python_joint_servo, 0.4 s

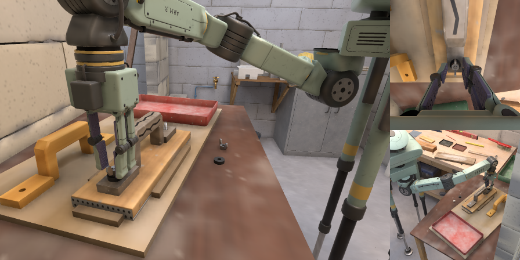R joints -36 112 -99 51 -67 97 164, 537 578 976, 0 0 -100, -98 -21 0, 32. Torso joints 618. Base. Camera 266 811 1169, 42 -82 -38, -88 -47 2
arm.servo_j([-0.622, 1.950, -1.730, 0.885, -1.177, 1.688, 2.858])
arm.gripper.move(0.032)
torso.move(0.618)
base.move(0.000, 0.000, 0.000)

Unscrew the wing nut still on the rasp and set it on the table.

arm.servo_j([-0.621, 1.948, -1.730, 0.889, -1.178, 1.685, 2.859])
arm.gripper.move(0.000)
